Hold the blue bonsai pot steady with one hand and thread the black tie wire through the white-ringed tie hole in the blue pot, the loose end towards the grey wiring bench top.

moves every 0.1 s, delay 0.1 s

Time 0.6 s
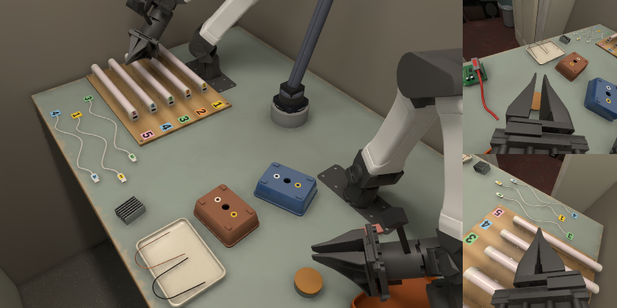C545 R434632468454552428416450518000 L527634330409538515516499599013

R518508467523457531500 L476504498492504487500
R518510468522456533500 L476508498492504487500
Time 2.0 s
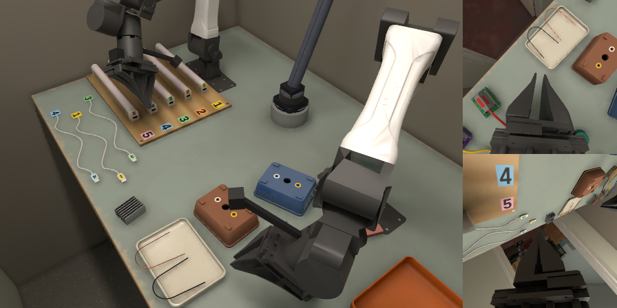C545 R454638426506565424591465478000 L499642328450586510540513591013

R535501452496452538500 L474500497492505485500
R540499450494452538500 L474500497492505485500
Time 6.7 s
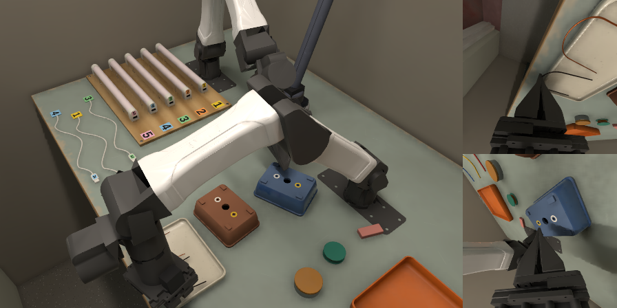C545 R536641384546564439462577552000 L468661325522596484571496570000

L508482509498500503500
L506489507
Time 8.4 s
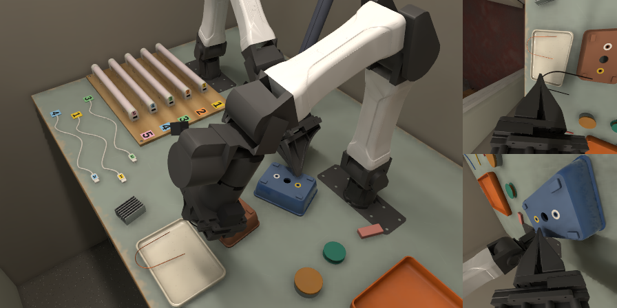C545 R543645385549558435460581542000 L480633345461592493585539537000

R498516507505500503500 L534477540504523526500
R495523509507500504500 L536480540504523526500
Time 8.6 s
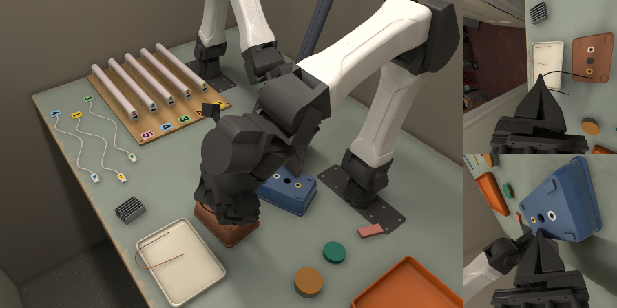C545 R543646385548559435459581543000 L487628354444583503581554524000

R494529512510500504500 L537482541505523526500
R493536516512501505500 L537485543505522525500
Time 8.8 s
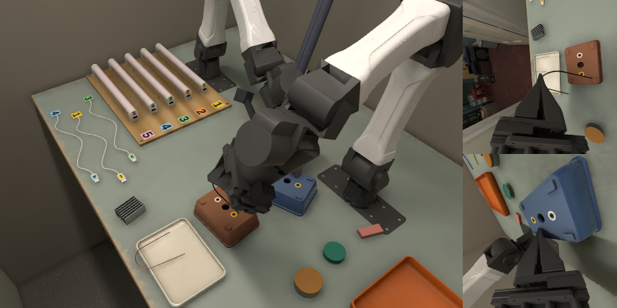C545 R543646385548559435459580543000 L492624361433573513574566515000

R492542519514501507500 L537489543504522525500
R490543519514501507500 L537496541504521525500
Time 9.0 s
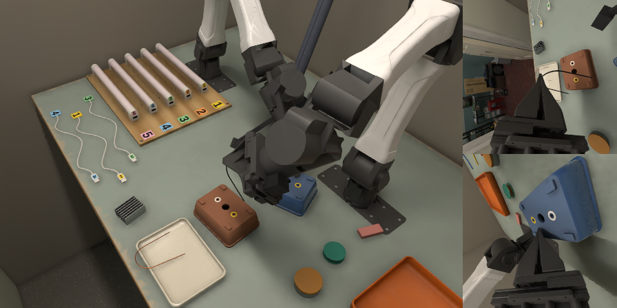C545 R543646385549559436459580543000 L497622366427564521567573510000

L536503537504520523500
L532509532503517520500
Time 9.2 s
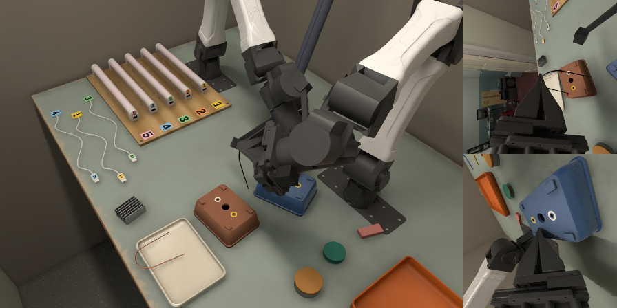C545 R544646385548559436459580543000 L503621373421552532556583503000

L526512526502515517500
L519515519502511512500
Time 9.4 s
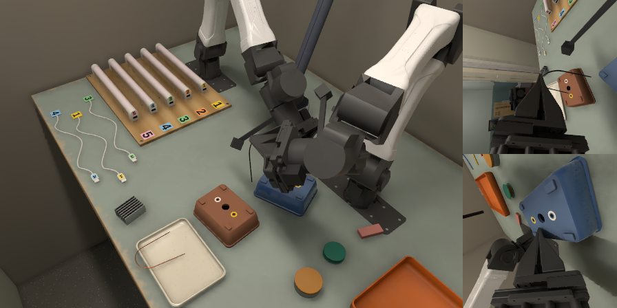C545 R543646385548559436459580543000 L508622379419541541545589499000

L512516512502507507500
L507512507
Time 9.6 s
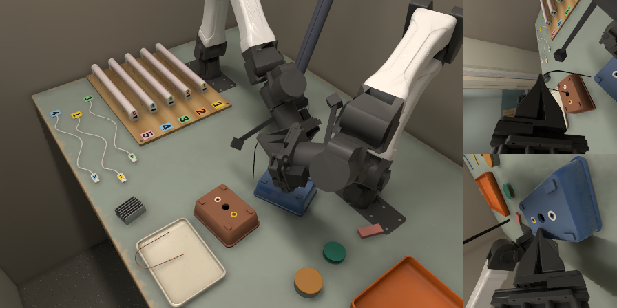C545 R543646385548559436459580543000 L511624382419534548536593496000

L504507504
hold
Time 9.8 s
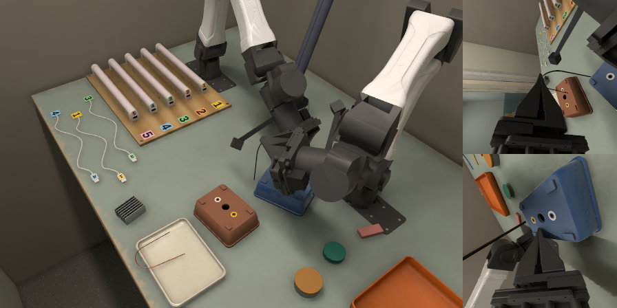C545 R543646385548559436459580543000 L513627383419531550534594496000

hold
L503506502504501497500
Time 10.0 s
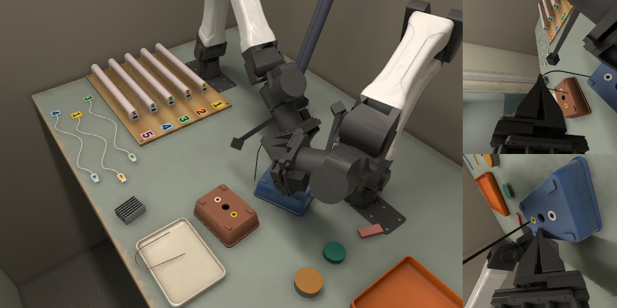C545 R543646385548559436459580543000 L513627383419531550533594495000

L503510500506501495500
L502513498507500495500
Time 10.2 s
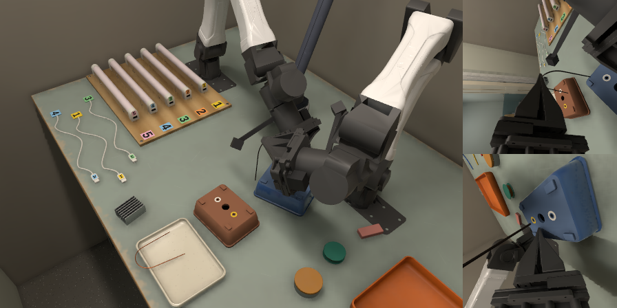C545 R543646385548559436459580543000 L513627384419531550534594496000

L502514498506500495500
L503514499
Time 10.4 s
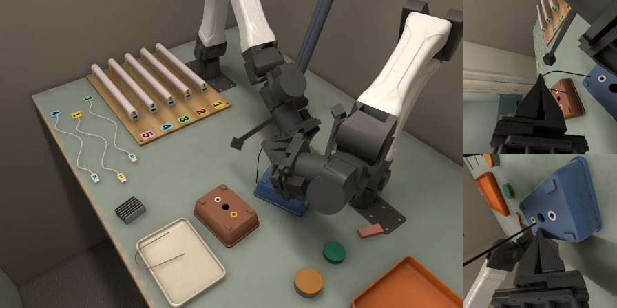C545 R543646385548559436459580543000 L513630383421532552538593501000

L503514500
L503512501502500499500
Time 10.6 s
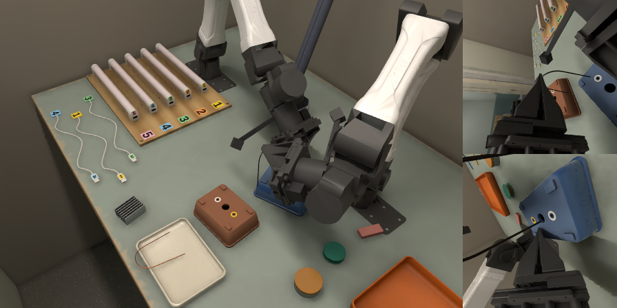C545 R543646385548559436459580543000 L513632383421532552539592502000

L502509501
L501506500
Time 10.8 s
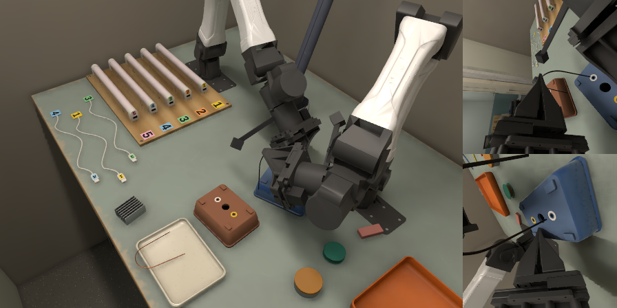C545 R543646385548559436459580543000 L514634383422532553540592503000

hold
hold
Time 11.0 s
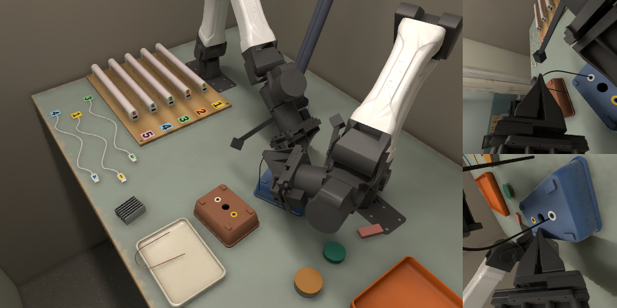C545 R543646385548559436459580543000 L514635383422532553540591504000

hold
L500500501
L499500501
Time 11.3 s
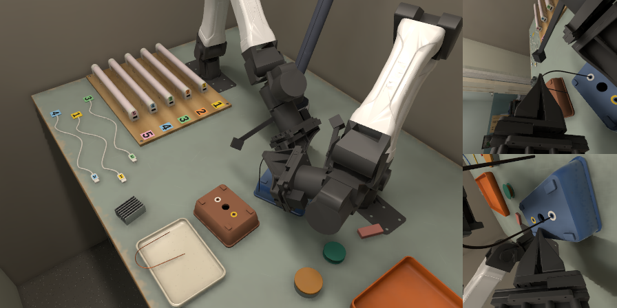C545 R543646385548559436459580543000 L514635383422533553540591503000

L499500500500500500500
hold
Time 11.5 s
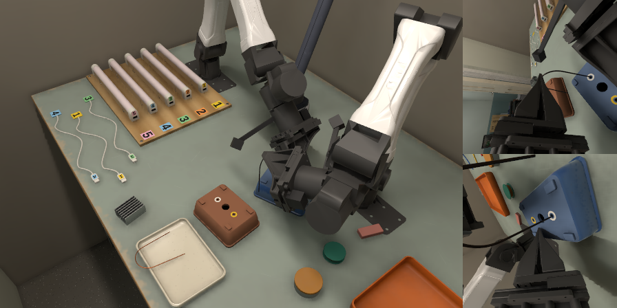C545 R543646385548559436459580543000 L514635383422533553541591504000

L499500501
hold
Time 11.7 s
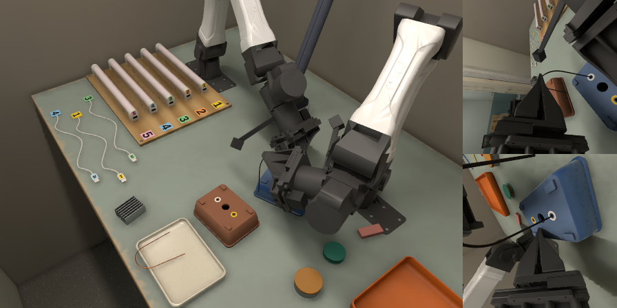C545 R543646385548559436459580543000 L514635383422533553541591504000

L499500500
hold
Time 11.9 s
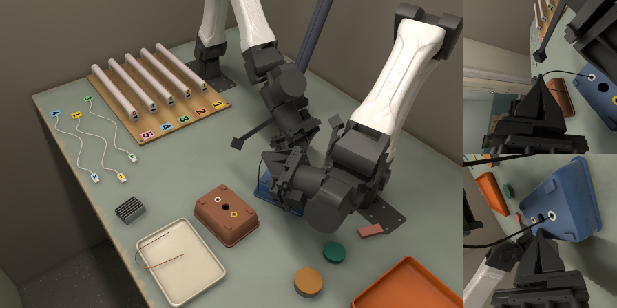C545 R543646385548559436459580543000 L514635383422532553540591504000

hold
L500502500
L501503500
L501505501
